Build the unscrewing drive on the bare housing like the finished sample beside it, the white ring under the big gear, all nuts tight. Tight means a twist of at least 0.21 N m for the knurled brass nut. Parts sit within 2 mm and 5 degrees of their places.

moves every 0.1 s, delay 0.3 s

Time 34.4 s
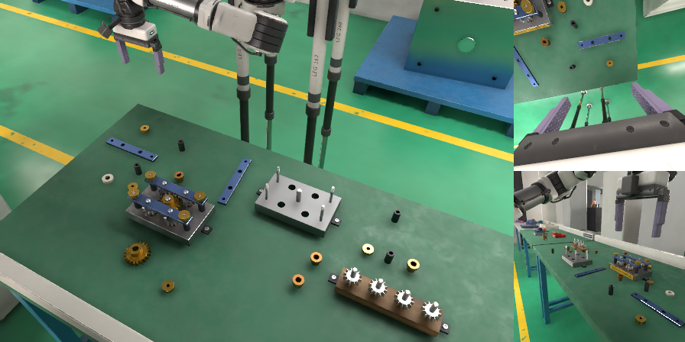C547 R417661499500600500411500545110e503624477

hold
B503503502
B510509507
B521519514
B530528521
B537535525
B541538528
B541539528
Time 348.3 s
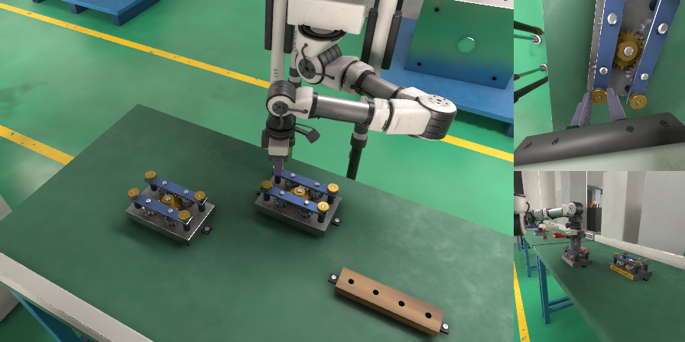C547 R511703439500600500479500402027e601657438

R499499500500557500500
R500499500500557500500
R500499500500558500500e499498500
R500499500500558500500e500494501
R500499500500557500500
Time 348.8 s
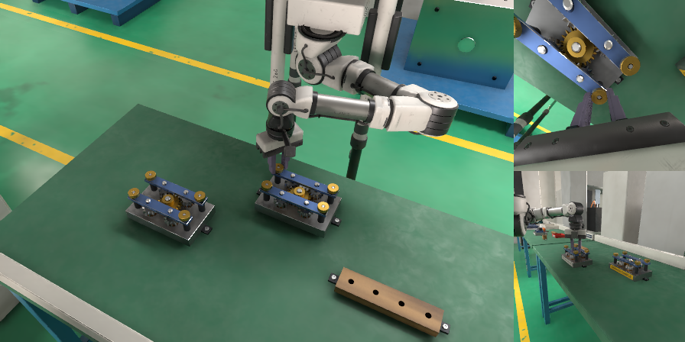C547 R511703439500600500406500465027e601656438

R500499500500557500500e501501500
R500499500500558500500e500494501
R500499500500558500500
R500499500500554500510
R500499500500535500507
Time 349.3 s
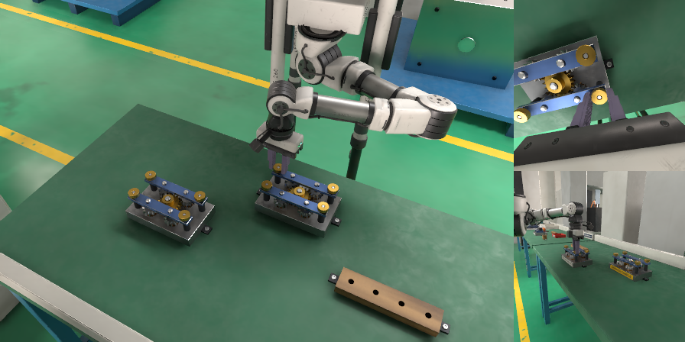C547 R511703439500600500420500560027e601657438

R500499500500515500500
hold
R500500500500498500500
R500501500500491500500
R500501500500482500500
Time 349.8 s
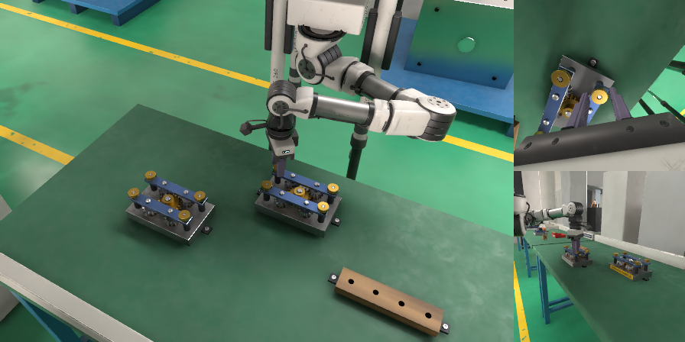C547 R511703438500600500479500598037e601659437

R500501500500467500500
R500500500500454500500
R500500500500446500500
R500500500500444500500
R500500500500444500500
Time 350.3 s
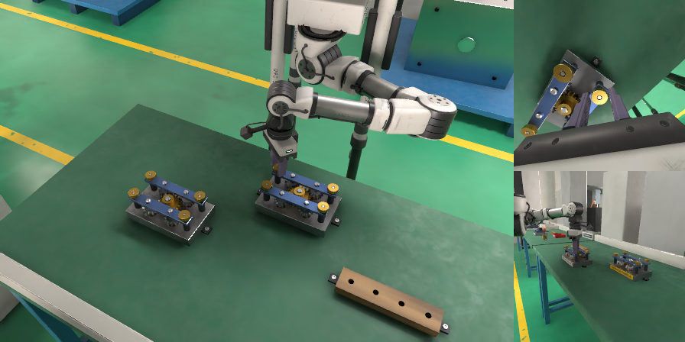C547 R511703438500600500463500593034e601657438

R500500500500444500500
R500500500500444500500
R500500500500444501500
R500500500500445501500
R500500500500445500500
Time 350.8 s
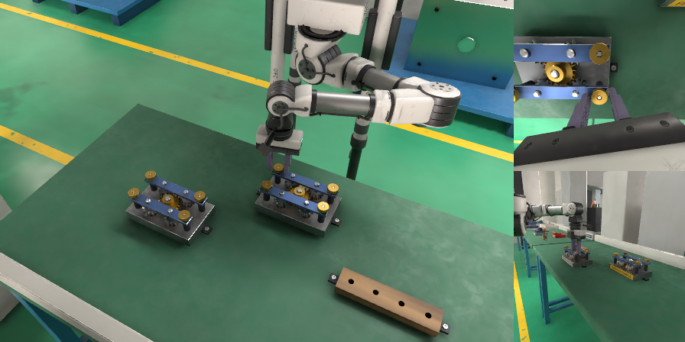C547 R511703438500600499401500515034e601649439

R500500500500444500500
R500500500500444500500
R500500500500444500500e499477507
R500499500500444500500
R500500500500444501500e499495503
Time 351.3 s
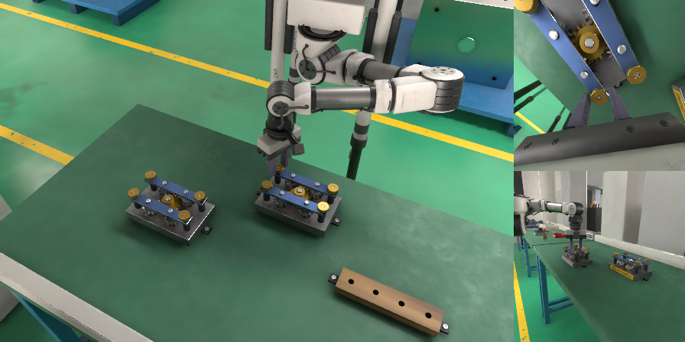C547 R510703438500600499432500427034e601640442

R500500500500444501500e502500502
R500500500500444500500e501506498
R500500500500444500500e500502499
R500500500500445500500
R500500500500445500500e500500500
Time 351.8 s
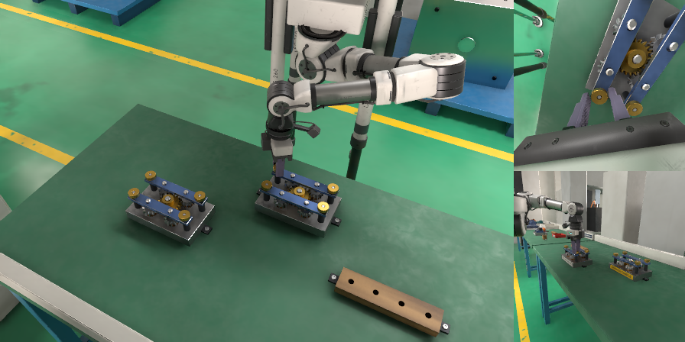C547 R510703439500600500522500403034e601633444

R500500500500444500500e500501500
R500500500500444500500e500499501
R500500500500444500500e500500500
R500500500500444500500e500498500
R500500500500444500500e501505498
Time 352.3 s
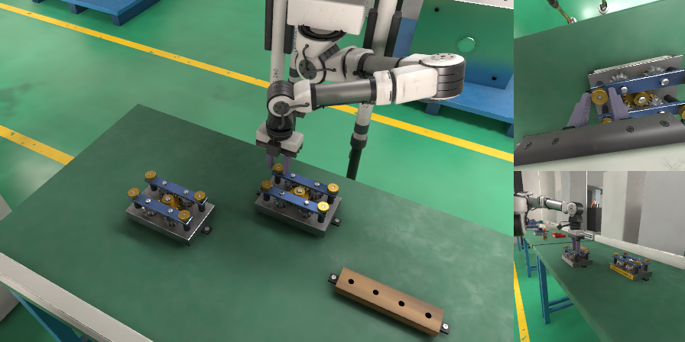C547 R510703439500600500593500464034e601634444

R501500500500444500500e500501500
R500500500500444500500
R500500500500448500500
R500500500500466500500
R500500500500486500500
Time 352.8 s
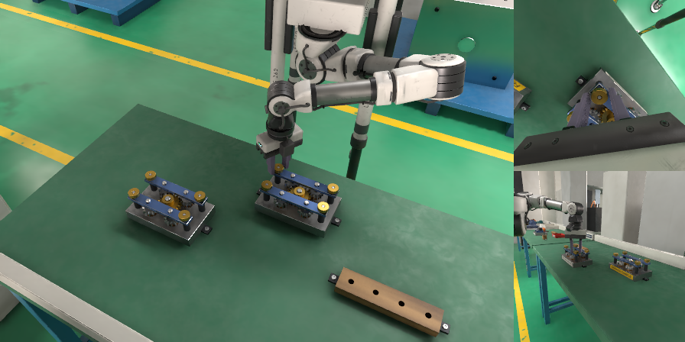C547 R511703439500600500582501557034e601634444

hold
R500500500500500500466
hold
hold
hold
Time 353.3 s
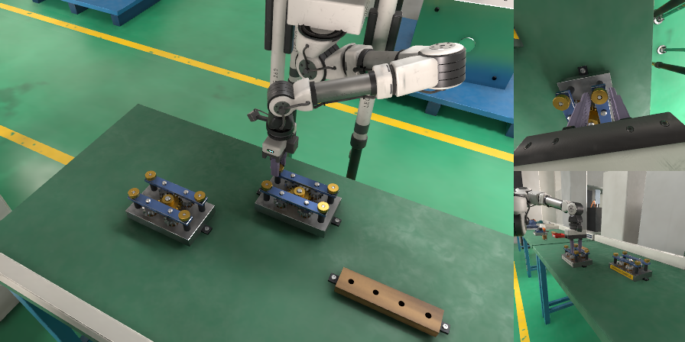C547 R511703438500600500545501590034e600628446

hold
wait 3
R499500500500523500500
R499500500500547500500e503521493
R499500500500559500500
R500500500500560500500
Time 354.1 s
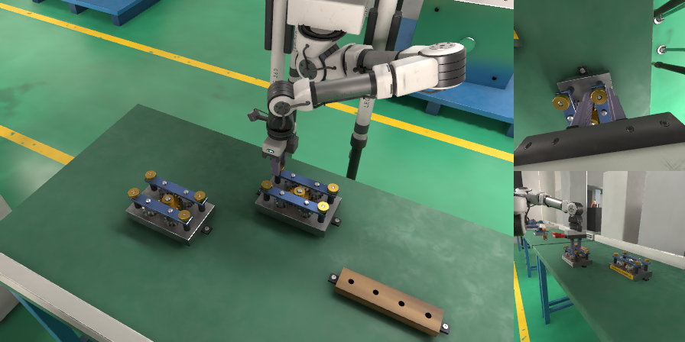C547 R511703438500600500545501590027e600628446

R500500500500560500500
R500500500500560500500
R500500500500560500500e500523493
R500500500500560500500
R500500500500560500500
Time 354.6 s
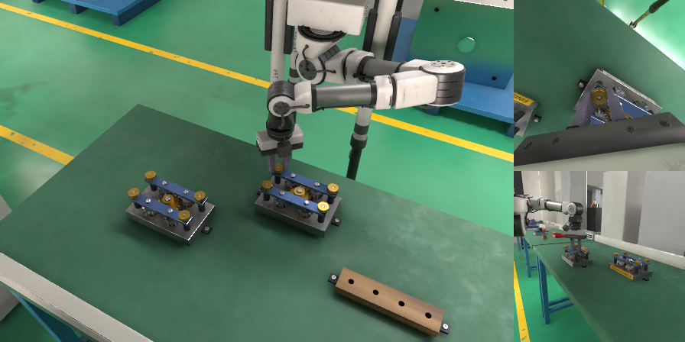C547 R511703438500600499598500518027e601638443

R500500500500560500500
R500499500500560500500
R500499500500559500500e498521495
R500499500500559500500
R500499500500560500500
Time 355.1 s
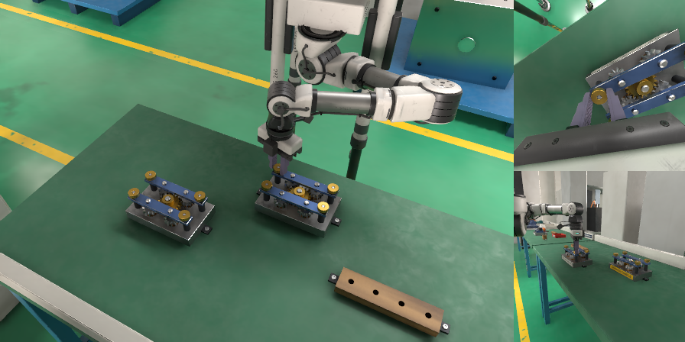C547 R511703438500600500565500424027e602649440

R500499500500560500500e499509498
R500499500500560500500e499496500
R500499500500560500500
R500499500500560500500
R500499500500560500500e500499500
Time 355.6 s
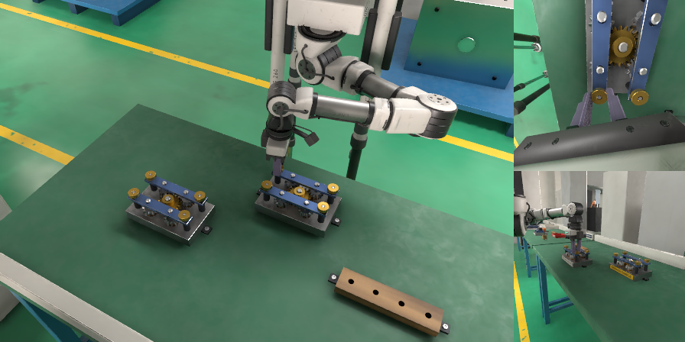C547 R511703439500600500467500406027e601657438

R500499499500560500500e500492501
R500499499500559500500
R500499499500559500500e499504499
R499499500500560500500e500494500
R500499500500557500500
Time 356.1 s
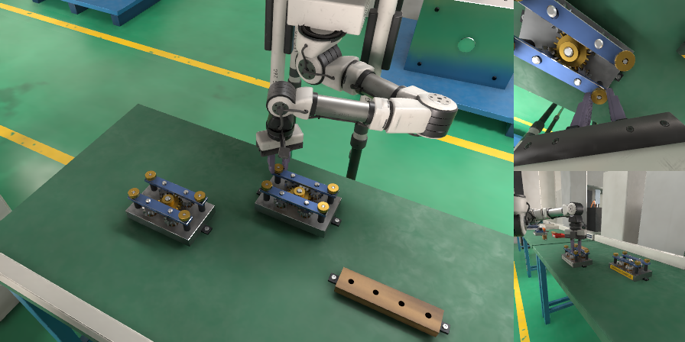C547 R511703439500600500404500471027e601657438

R500499501500539500500
hold
hold
R500500500500501500500
hold
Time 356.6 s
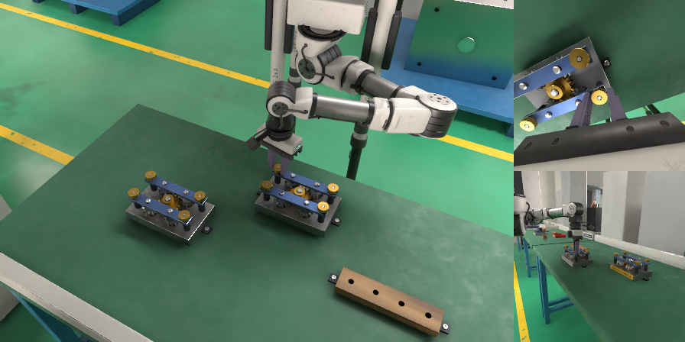C547 R511703438500600500425500566027e601657438

hold
R500500500500510500500
R500500500500518500500
R500500500500515500500
R500500500500507500500
hold
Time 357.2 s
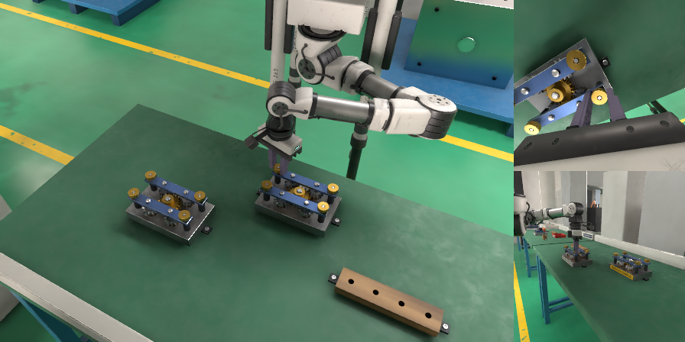C547 R511703438500600500430500571027e601658437

hold
R500500500500501500511
hold
hold
hold
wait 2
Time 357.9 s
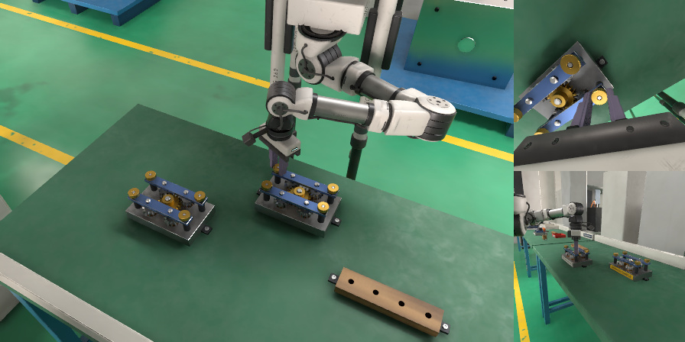C547 R511703438500600500439500579026e600659437

R500498500
R500489500
R500478500e500482501
R500464500e502461506
R500454500e499457507
